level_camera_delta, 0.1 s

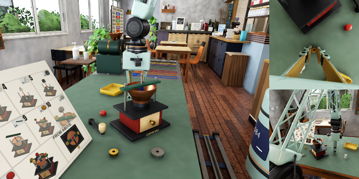R 15 353 824, 0 100 -1, -99 0 11, 25. Camera 380, 1 34 94, 100 -2 0

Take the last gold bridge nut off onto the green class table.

R500500500500500500520
